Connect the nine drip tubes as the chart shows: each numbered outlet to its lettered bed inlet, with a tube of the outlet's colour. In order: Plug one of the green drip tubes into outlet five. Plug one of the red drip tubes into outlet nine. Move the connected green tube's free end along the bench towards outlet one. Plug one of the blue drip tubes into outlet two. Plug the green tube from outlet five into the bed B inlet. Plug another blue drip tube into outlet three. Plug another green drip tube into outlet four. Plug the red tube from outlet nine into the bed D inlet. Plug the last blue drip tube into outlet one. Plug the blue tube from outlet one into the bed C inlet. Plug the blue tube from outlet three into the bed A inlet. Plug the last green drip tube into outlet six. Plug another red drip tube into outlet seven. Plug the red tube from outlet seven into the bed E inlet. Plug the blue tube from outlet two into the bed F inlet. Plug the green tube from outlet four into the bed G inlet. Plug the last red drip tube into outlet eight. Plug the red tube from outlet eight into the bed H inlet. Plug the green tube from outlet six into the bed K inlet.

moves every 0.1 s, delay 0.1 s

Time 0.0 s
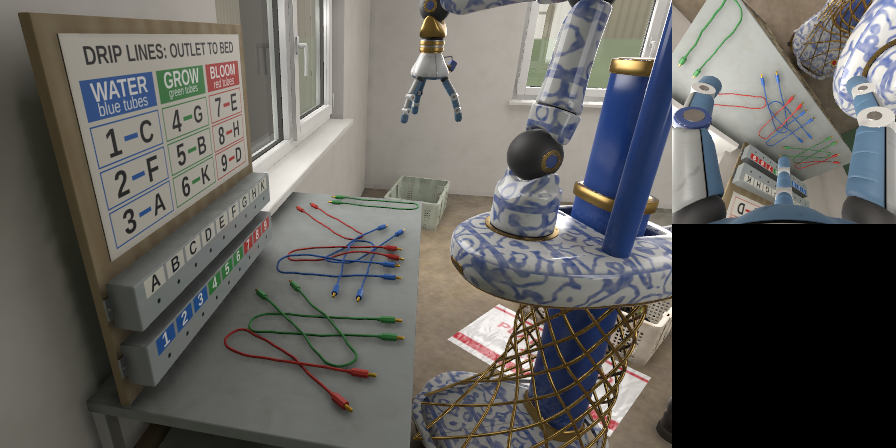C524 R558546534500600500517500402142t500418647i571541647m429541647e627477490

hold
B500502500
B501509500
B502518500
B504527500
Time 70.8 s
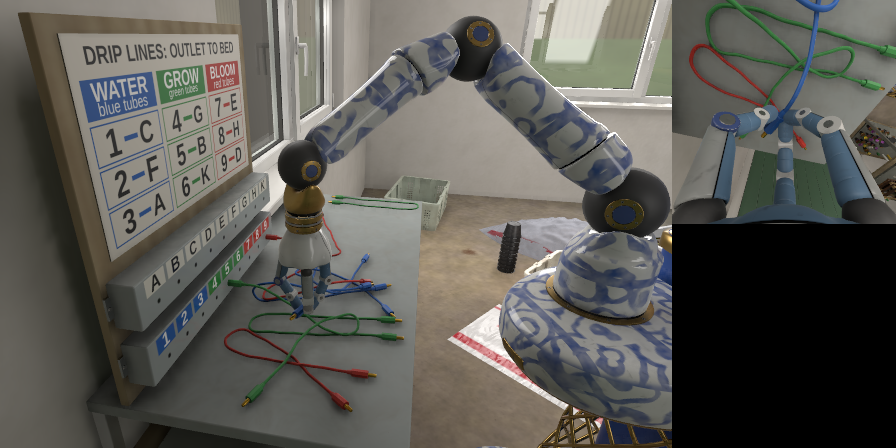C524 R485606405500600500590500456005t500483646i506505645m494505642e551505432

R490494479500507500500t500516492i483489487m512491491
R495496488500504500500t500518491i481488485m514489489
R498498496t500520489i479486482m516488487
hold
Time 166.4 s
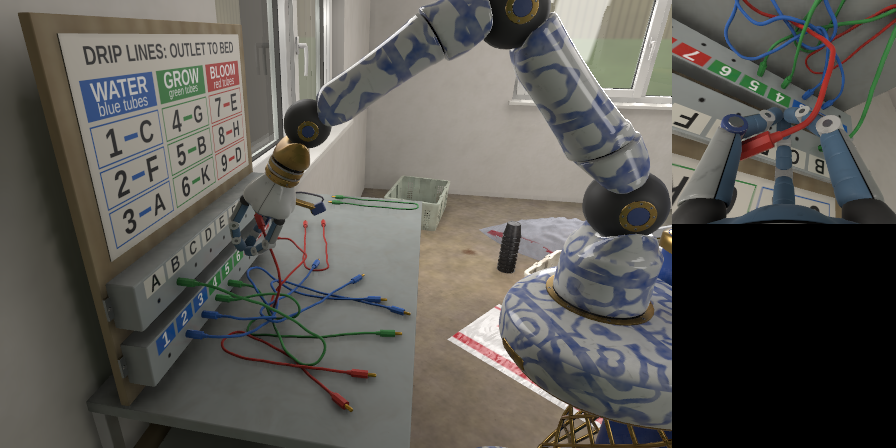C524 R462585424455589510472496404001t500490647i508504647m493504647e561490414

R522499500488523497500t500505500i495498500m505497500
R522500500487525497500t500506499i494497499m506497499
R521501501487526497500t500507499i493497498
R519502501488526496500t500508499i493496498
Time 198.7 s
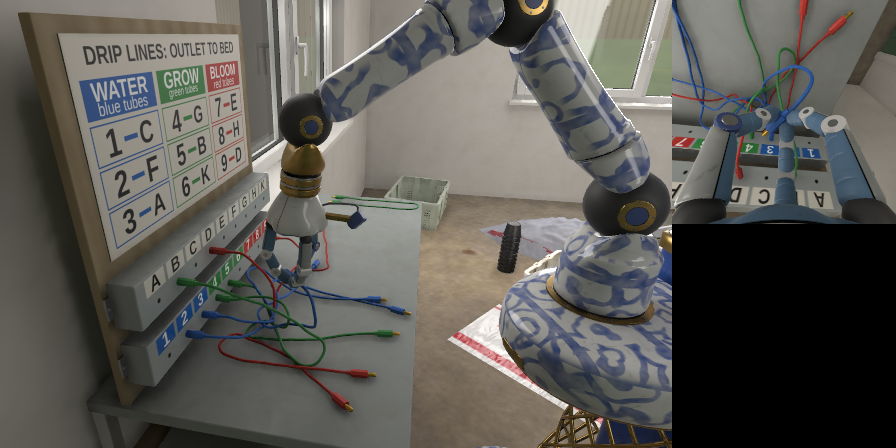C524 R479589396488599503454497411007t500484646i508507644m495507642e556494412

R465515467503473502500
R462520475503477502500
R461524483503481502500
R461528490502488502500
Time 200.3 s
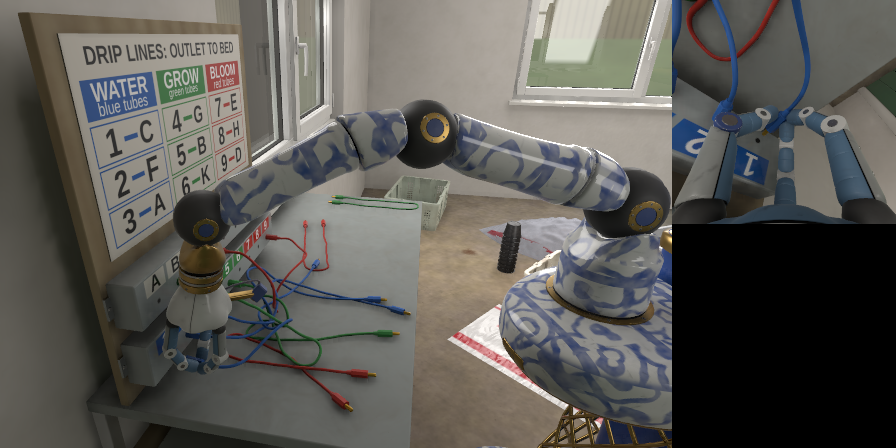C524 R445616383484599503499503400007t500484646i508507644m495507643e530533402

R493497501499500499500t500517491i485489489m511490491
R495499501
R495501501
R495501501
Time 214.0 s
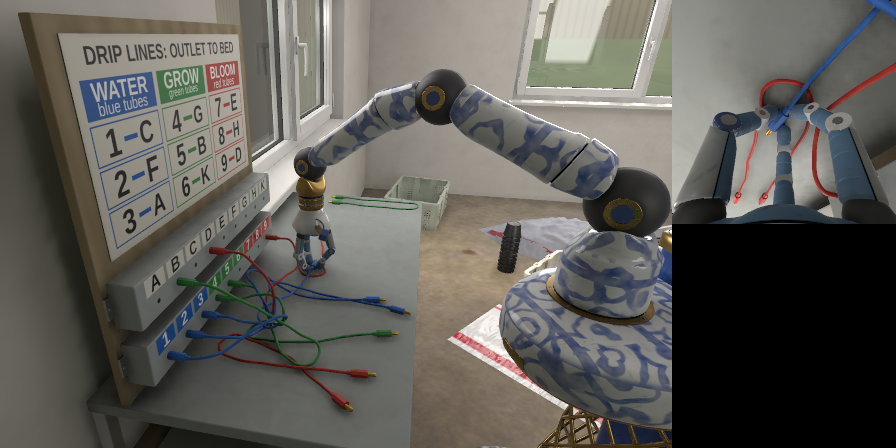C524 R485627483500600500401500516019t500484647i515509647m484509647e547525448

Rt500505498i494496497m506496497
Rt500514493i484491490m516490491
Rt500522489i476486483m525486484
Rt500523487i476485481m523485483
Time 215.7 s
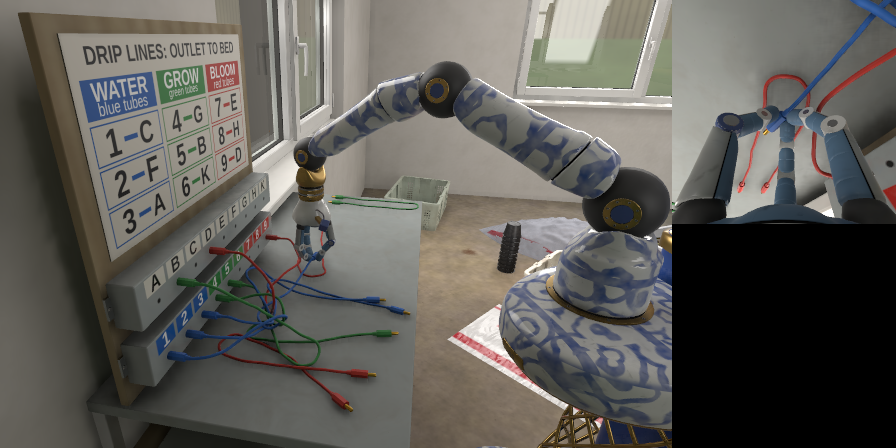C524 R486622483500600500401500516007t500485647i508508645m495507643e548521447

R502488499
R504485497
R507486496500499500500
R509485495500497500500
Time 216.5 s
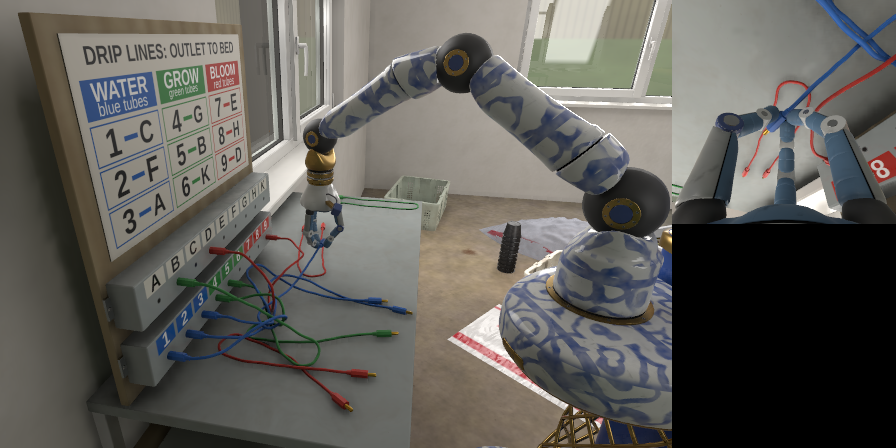C524 R492609479499600500400499505007t500485647i508508645m495507643e555508444

R506482483500489501500
R504482480500488501500
R503483478501486501500
R501484476501485501500
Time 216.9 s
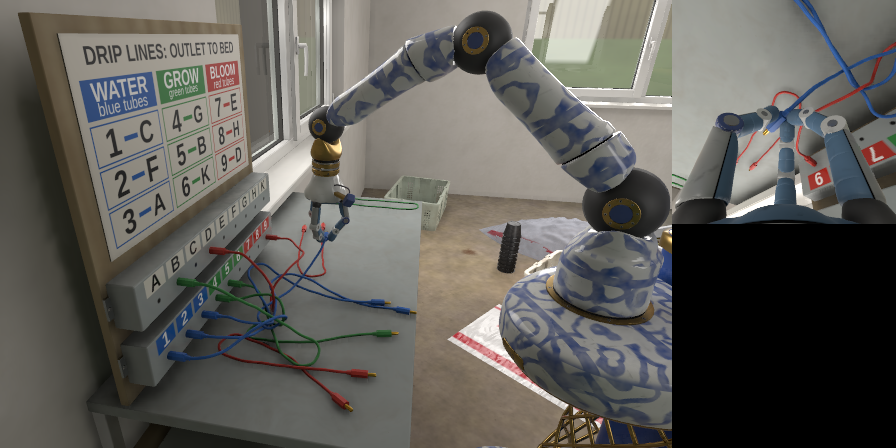C524 R493602470497600501401497487007t500485647i508508645m495507643e560500439

R499483474500483501500
R498483473500482502500
R497484472501480502500
R496484470502479502500
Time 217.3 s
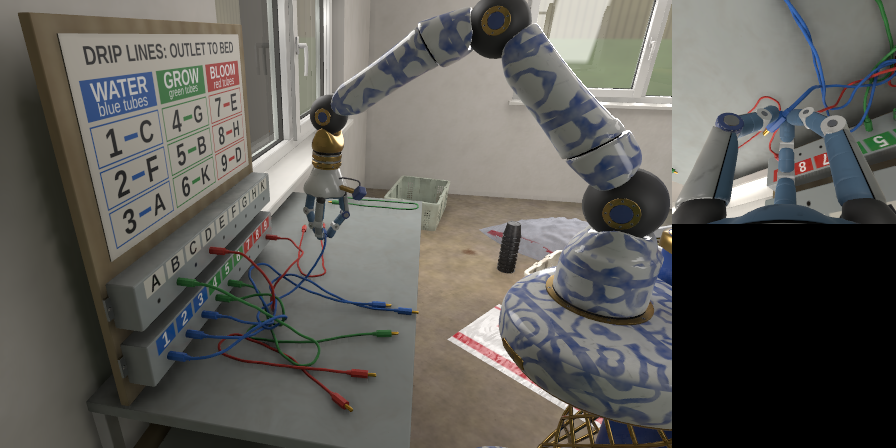C524 R493595459494600501408495461007t500485647i508508645m495507643e564494434

R494484469502478502500
R493483468501477502500
R491483467502476502500
R489484465503475502500
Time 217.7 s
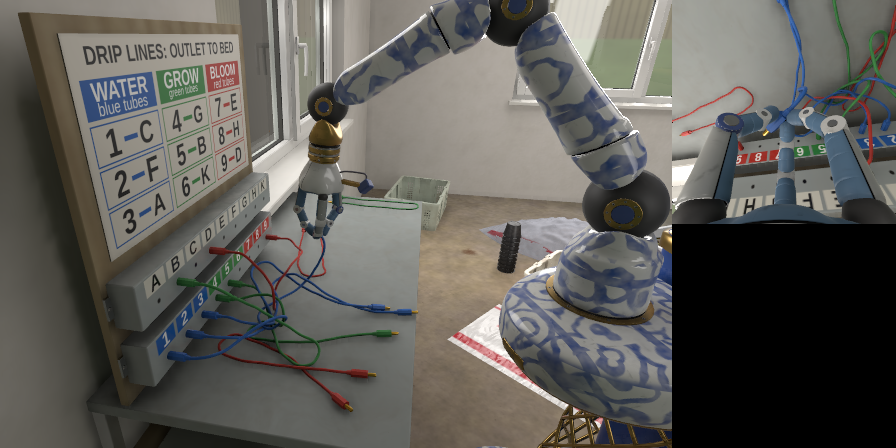C524 R489588445490599502427494432007t500485647i508508645m495507643e567490429

R486484464503473502500
R482485464503473502500
R478486464503474502500t500517491i485488489m510490492
R474488464503475502500t500519490i482487487m512488490
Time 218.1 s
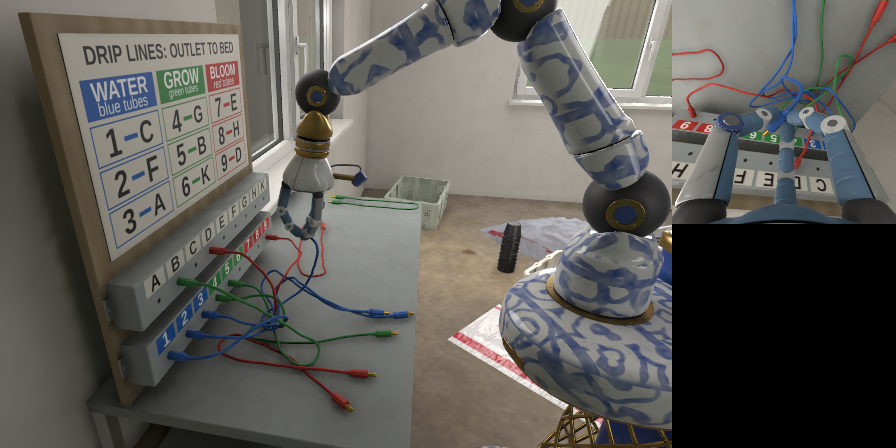C524 R482581429486599503459497409007t500485647i508508645m495507643e566490425

R471490466504477502500t500521488i480485484m515487488
R468493468504479502500t500522487i479485483m516486487
R465497470503482502500
R464502475502488501500
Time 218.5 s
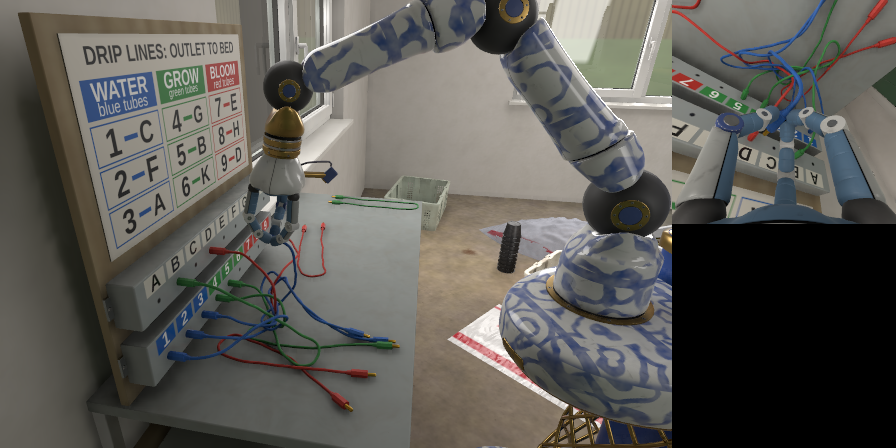C524 R468578416483599503490502400007t500486646i508508645m496507643e556496422

R466507480501493501500
R470516488
R474524496
R480524501
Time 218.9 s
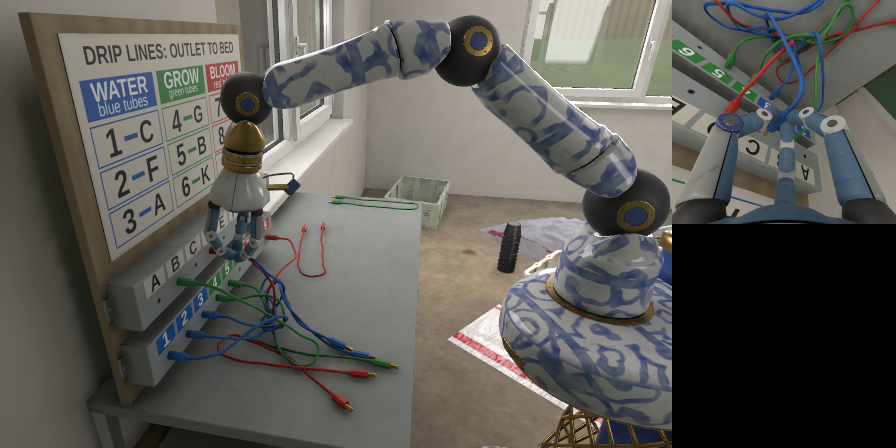C524 R454585410483598503496503400007t500486646i508508645m496507643e544508418

R488518502
R495510501t500520489i482486486m513488489
Rt500516492i486489490m508490493
hold
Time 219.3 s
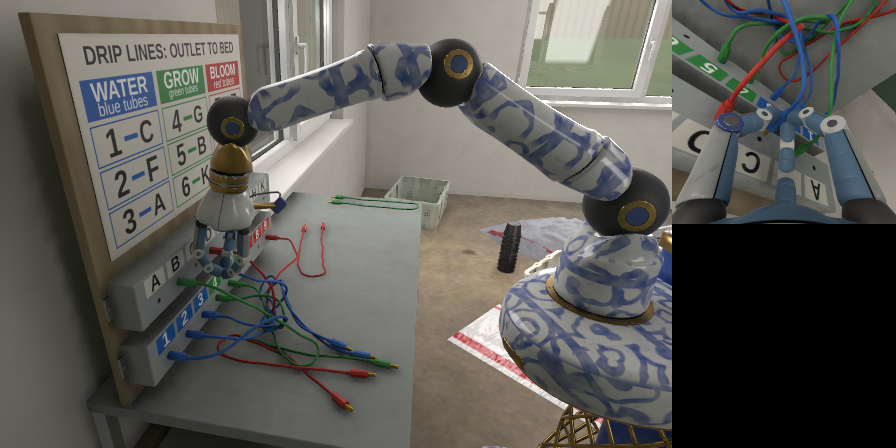C524 R451590410482598503496503400007t500485646i508508645m496508643e541512418

hold
hold
R497497501500500499500t500517491i485488489m510490492
R495496501500501498500
R494497500
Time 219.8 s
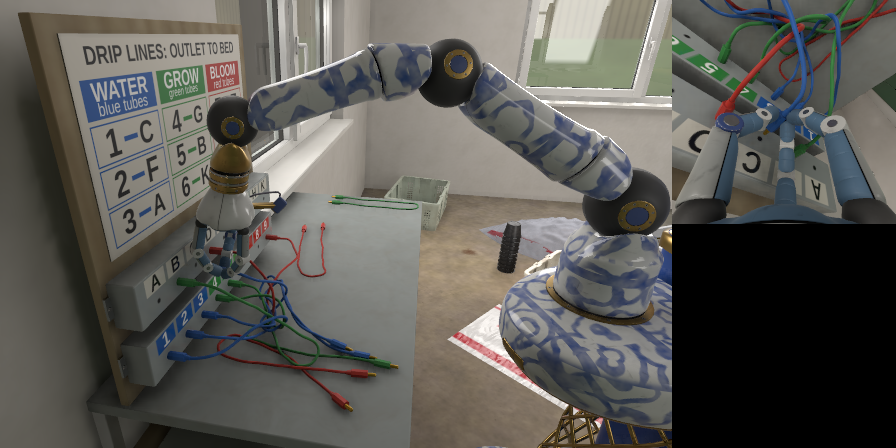C524 R450589411483599503496503400007t500485647i508508645m496508643e540514418

R495499500
R496501501
R495501501
R495499501500500502500
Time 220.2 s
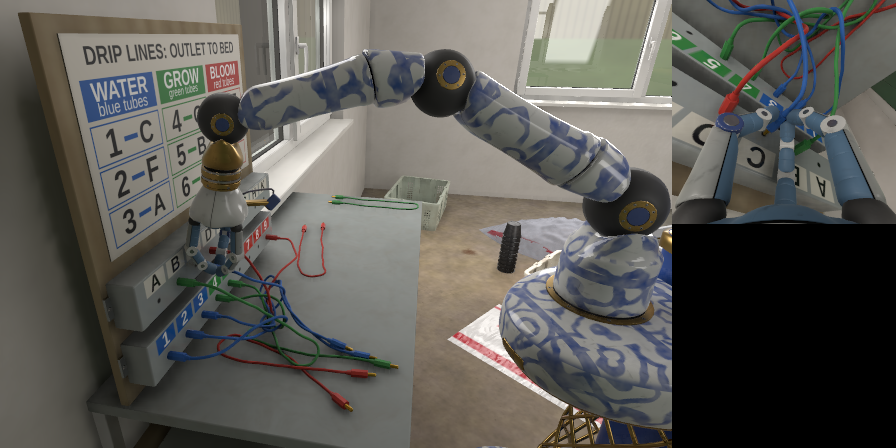C524 R448589411484599503495503400007t500485647i508508645m496508643e538517417

R495498501501500504500
R495497501501500506500
R495497501502500508500t500520489i481486486m512487489
R495497501502500510500t500522487i478485483m514486487
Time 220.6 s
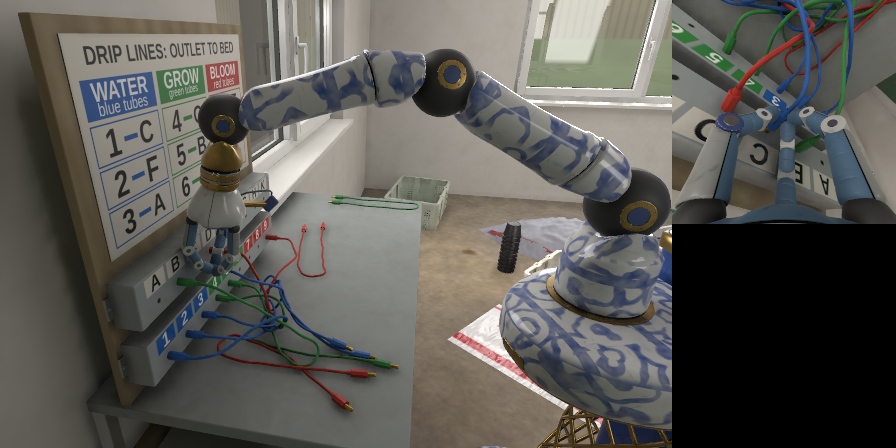C524 R447588411478598505495504400007t500485647i509508645m496508642e540513417

R495498500502500510500t500524486i476484481m517485485
R494498500502500510500m516485485
R494499500502500509500e508490503
R494498501501499506500e505495503
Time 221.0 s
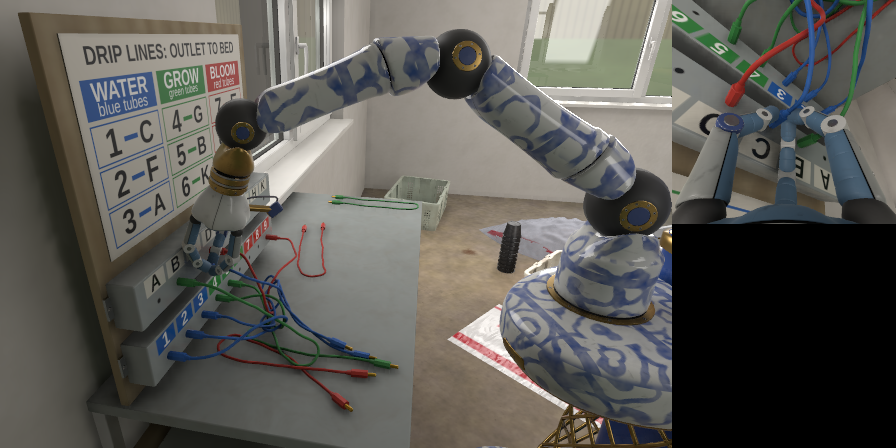C524 R446588411466594508494506400007t500486646i509508645m498508642e545507418

Re501499501
R494498500500500502500
hold
R494499501
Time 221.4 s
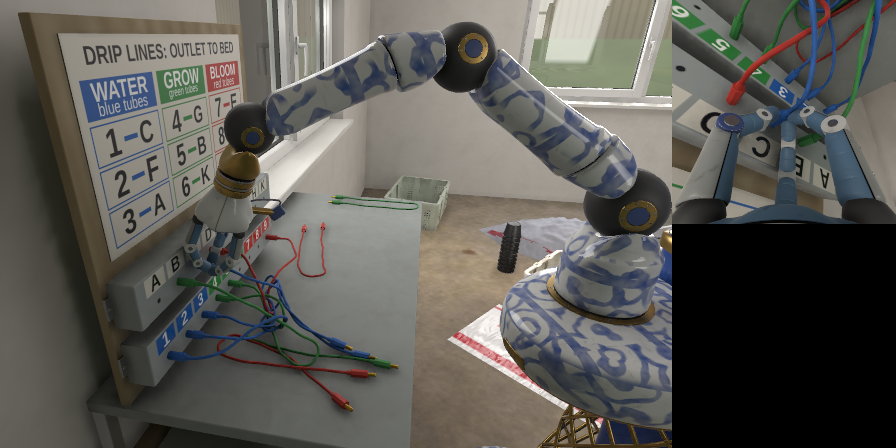C524 R446588411463593508494506400007t500486646i509508645m498508642e545507418

hold
hold
R497499500
R500499500m515485486
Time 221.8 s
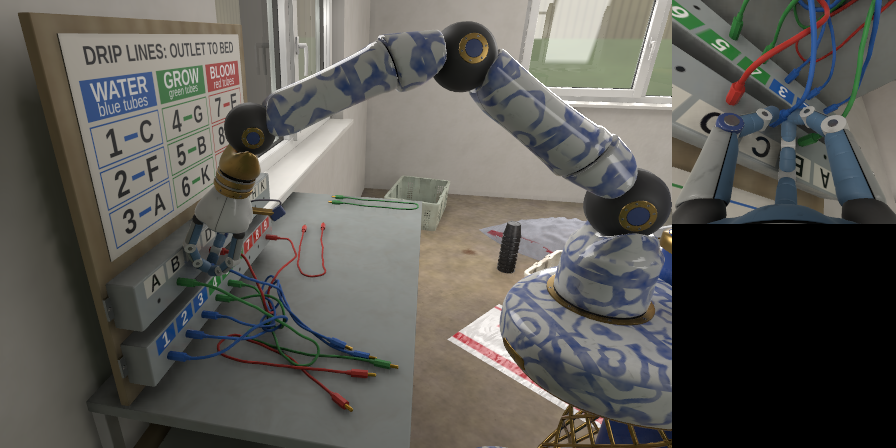C524 R446588411463593508494506400007t500486646i509508645m498508642e545506418

R500499500t500518490i483487487m510490491
Rt500506497i496495497m498497500
Rt500497500i506500501m489503504
Rt500496500i507501501m488503504
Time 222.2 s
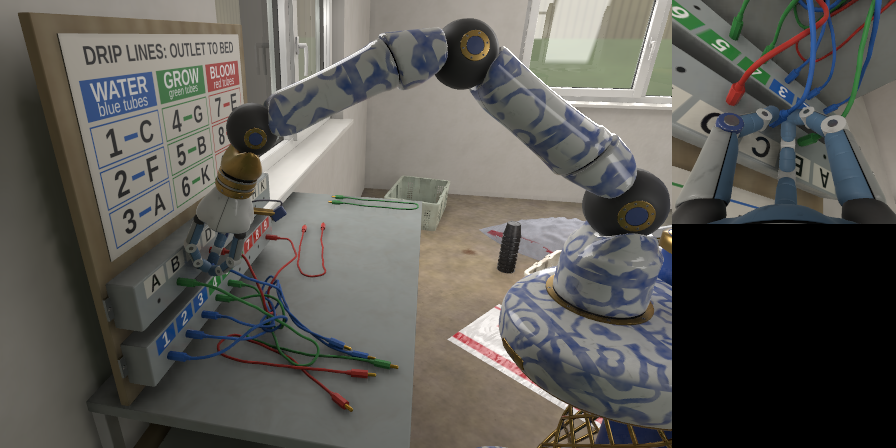C524 R446588411462592508494506400008t500485647i509508645m496508643e546506418

Ri508501502m490502504
R501500500501498501500
R506500500504493503500i502500501
R511500500507488505500i499500500m499499500
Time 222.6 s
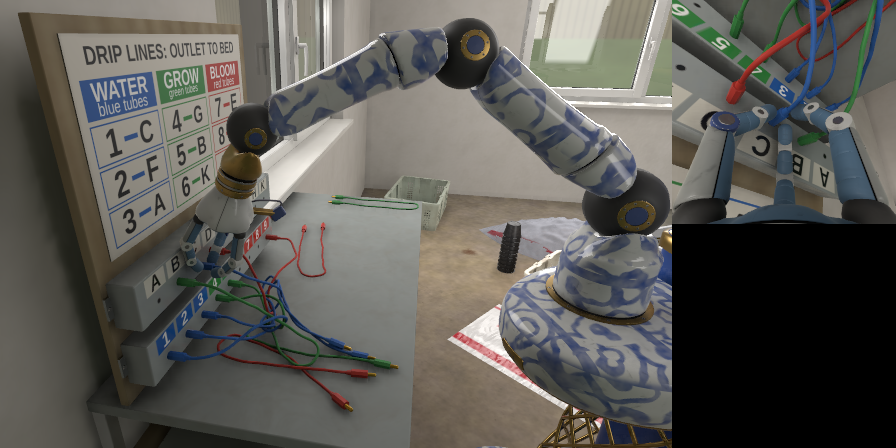C524 R446588411461592508497508400021t500481646i517509647m485510647e547504418

R514500500508486506500
R513500500508486506500
R509500500505491504500
hold
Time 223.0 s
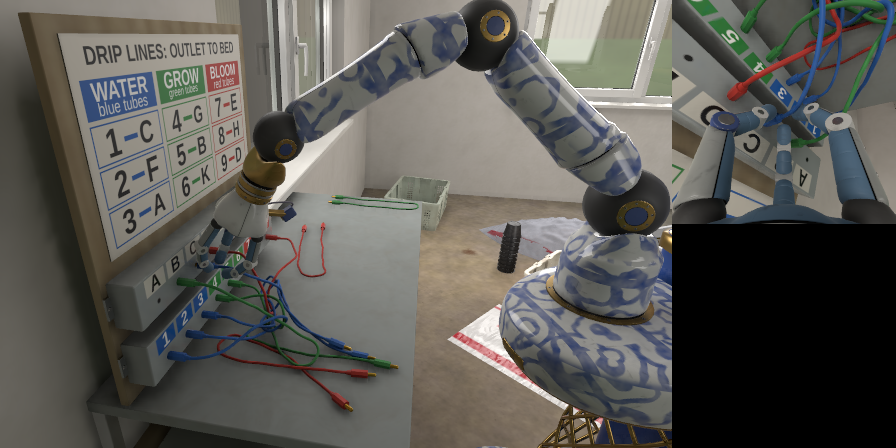C524 R451588411451587510515519403020t500481646i515510647m485509647e553497417

hold
hold
Ri501499499
hold
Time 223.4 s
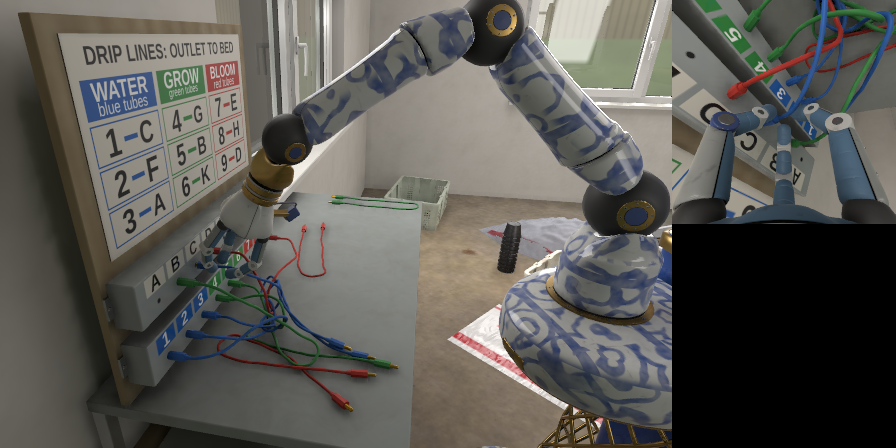C524 R451588411451587510516520403020t500481646i515510647m485509647e554497417

R499500500t500505500i496497500m504497500
R498500501i497497500
R498501501t500505500m505498500
Rt500504500i495497500m504498500
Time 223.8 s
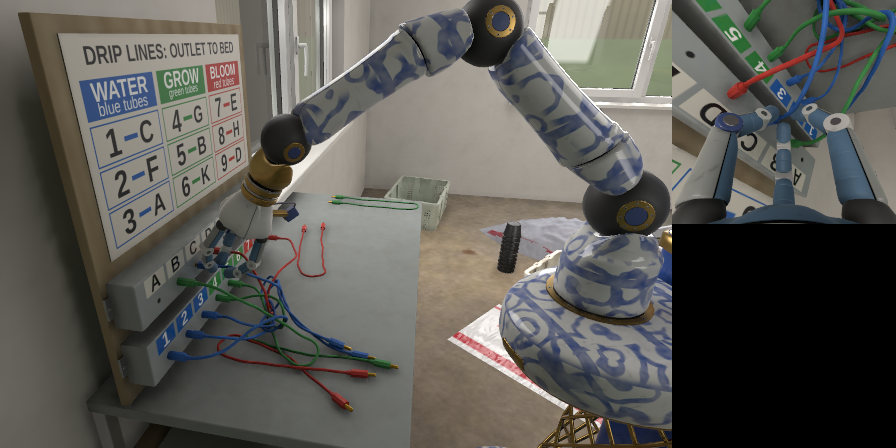C524 R451588411451587510516520403013t500486646i514508647m488506647e553498417

R498500501t500506498i491494496m508496496
R496499500t500514492i481488488m518490488
R494500500t500519489i476485483m522486483
R493500499t500519489i477486483m521486483
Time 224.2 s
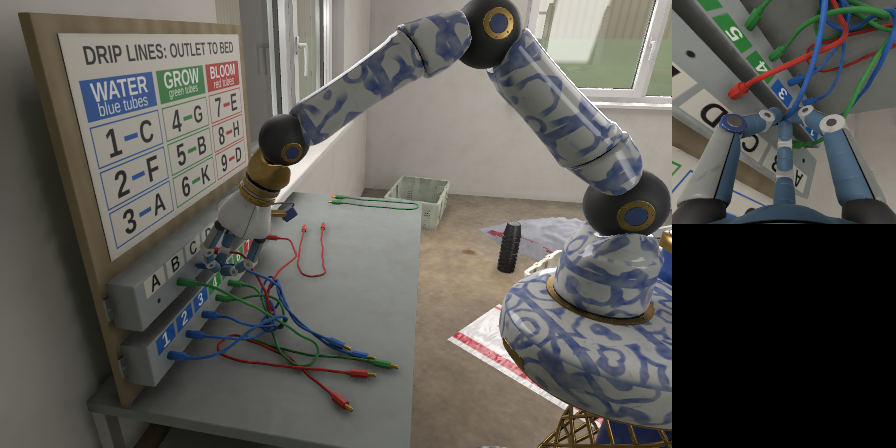C524 R450588412451587510516520403003t500490645i509505645m495506644e552499417

R491499499t500521487i474485480m524484480
R489500499
R488500498t500517491i479488486m518486486
R487501498t500513493i483490489m514488489
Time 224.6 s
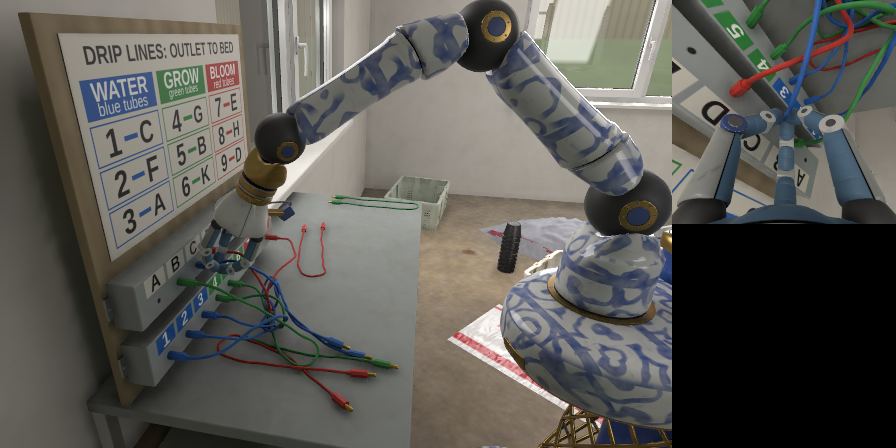C524 R449588411452587510515520403001t500491645i508505644m496506644e551500417

R487502499t500514492i482489488m515487488
Rt500515491i481488487m516487487
Rt500511494i486491491m511489491
Rt500507497i491494496m506492496
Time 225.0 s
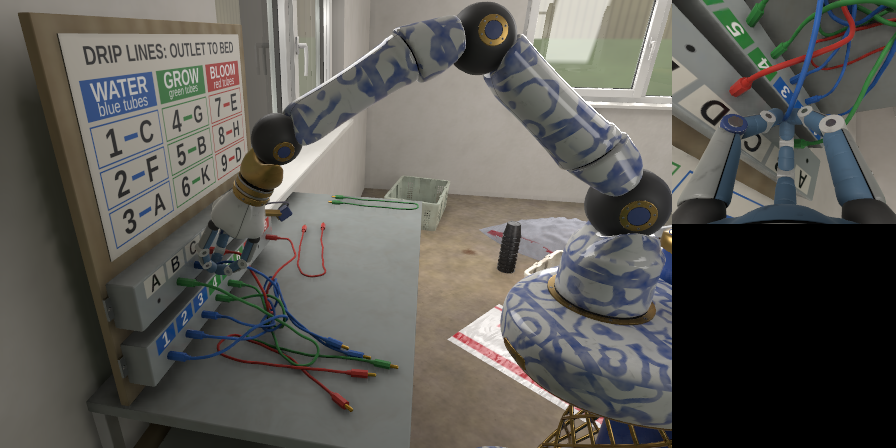C524 R448588411452587511515520403002t500491645i508505644m496506644e550501417

Rt500503499i496497499m501495499
R493500498
R498500497
R500501496t500502499m501496499
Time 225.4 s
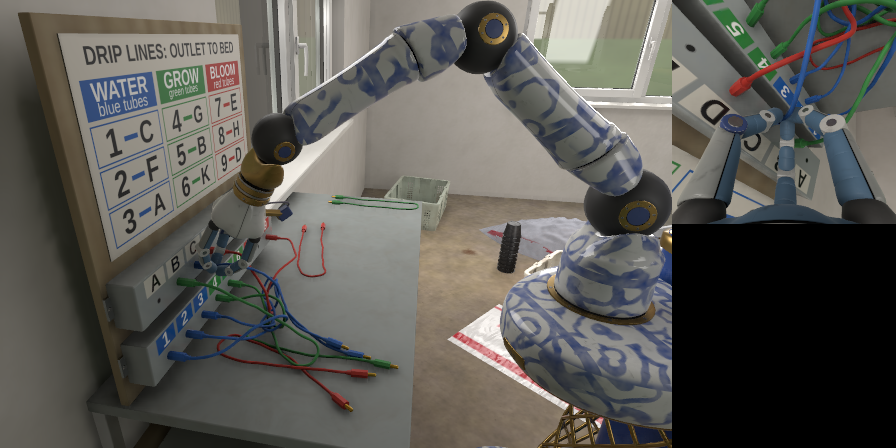C524 R448588411452587510515520403004t500489646i510506646m496507645e551500417

R500501497t500498500i499499499m496499500
Rt500494500i505502500m490502501
R498500499500499500500t500493500i506504500m488503501
Rt500493501i506503500m491504502
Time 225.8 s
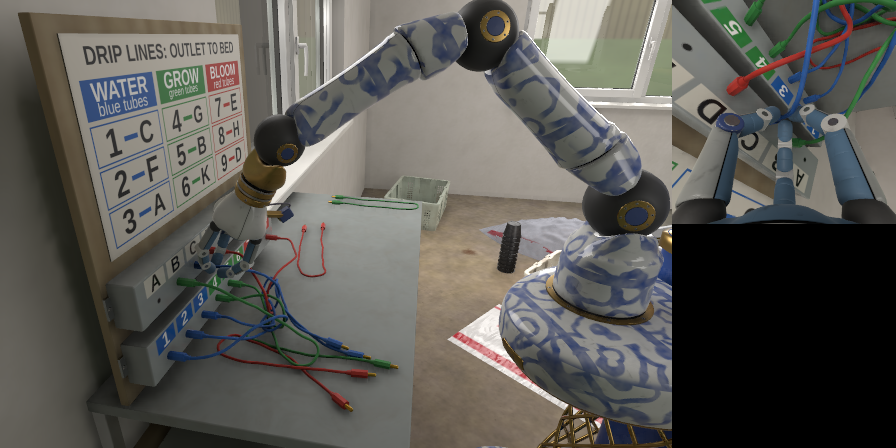C524 R448588410451587510516520403014t500484646i513508646m488507645e551499417

hold
Ri502501501
Rt500501500
Rt500501500
Ri499500500
hold
R503496499t500497500i502501500m497501500
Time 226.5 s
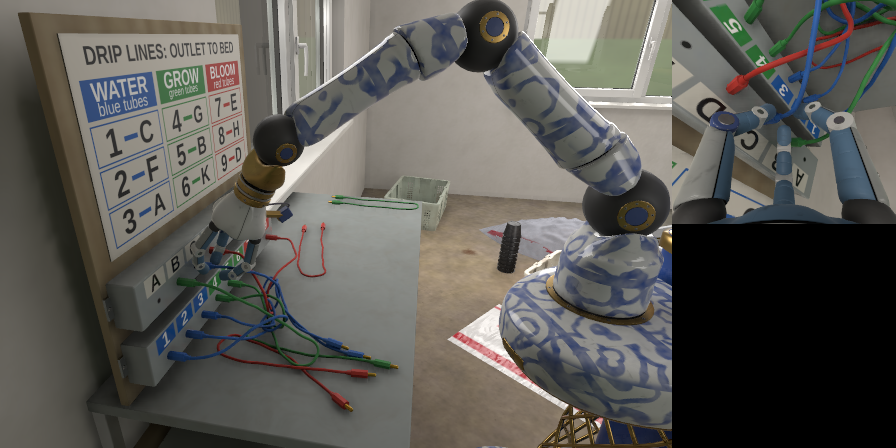C524 R448588410451587510516520403023t500481647i517510647m484510647e551499417

R507490498500501500500
R511486498498505500500
R514486499494511500500
R517488500489519500500
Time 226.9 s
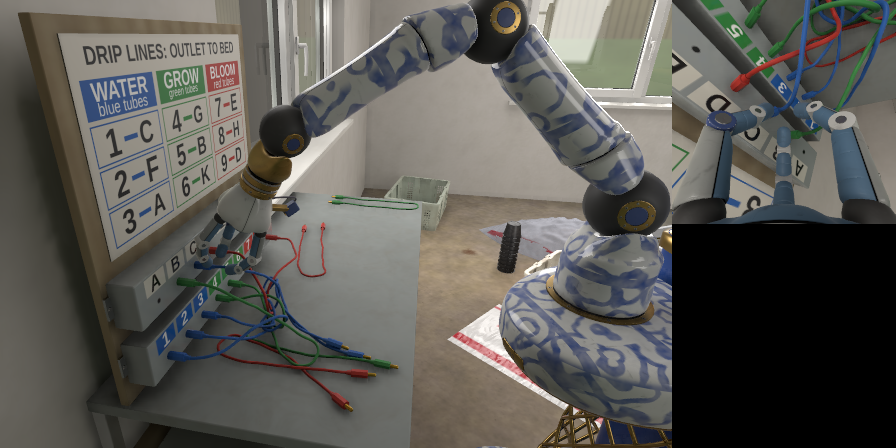C524 R453583410452587510508516402028t500478647i519511647m481511647e556495416

R521489501485526500500
R522491500484531500500
R522494500483533500500
R522497500483534499500
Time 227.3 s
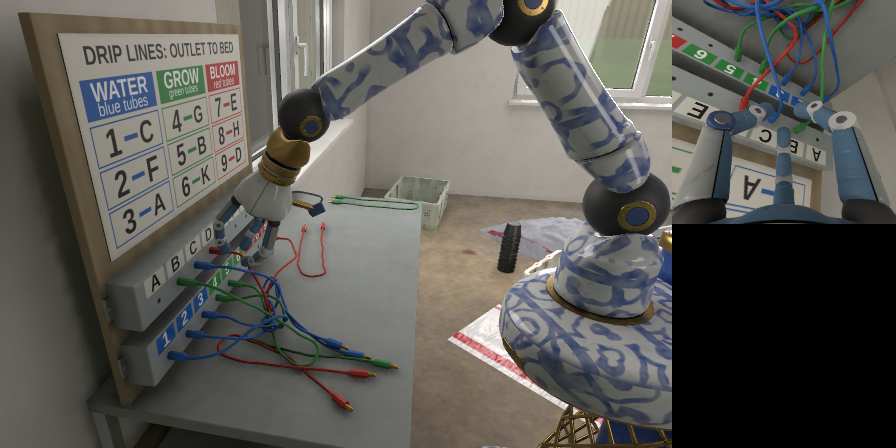C524 R462580410455589510466493406028t500478647i519511647m481511647e563489413

R521500501483534499500
R520502500484534499500
R519503500484534499500
R518504500485534499500
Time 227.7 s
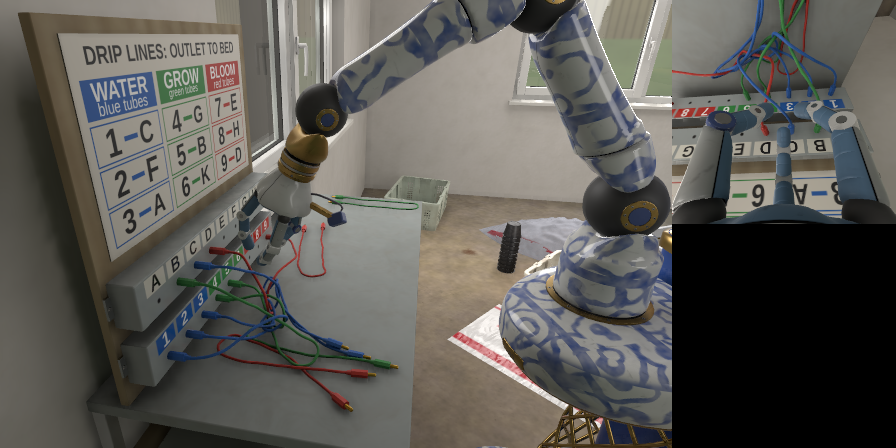C524 R471580410460591509425473439028t500478647i519511647m481511647e568486410

R517505500485535500500
R517507500486535499500
R516507500486535499500
R516507499487535499500
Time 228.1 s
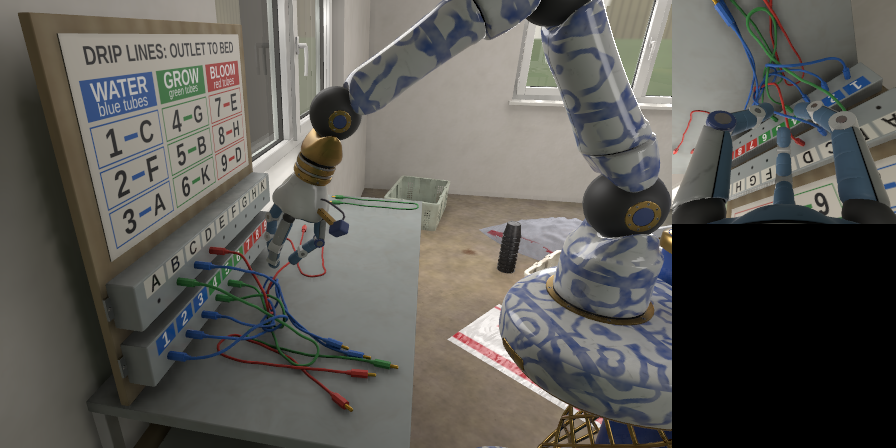C524 R478583410465593508407466492028t500478647i519511647m481511647e570484407

R516508499487535499500
R515509500488535499500
R515509500488536499500
R515510499488536499500
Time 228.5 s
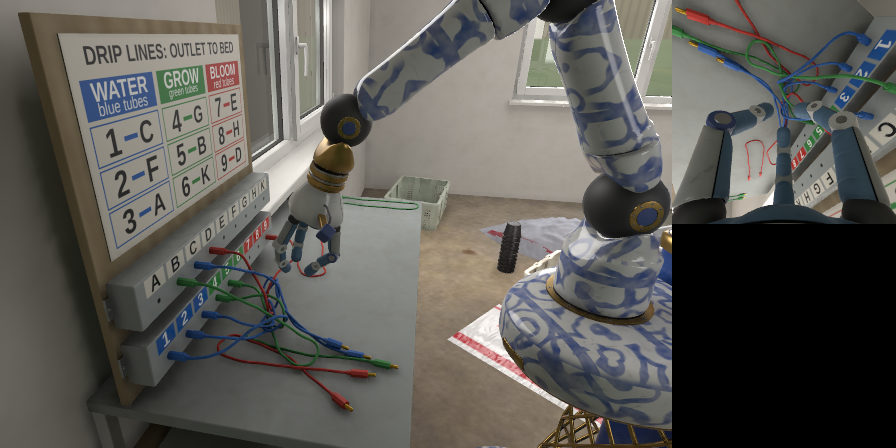C524 R485587409470595507416470546028t500478647i519511647m481511647e572483404

R515512499489536499500
R513513500490536499500e499501497
R513515500490536499500
R513517500490536499500
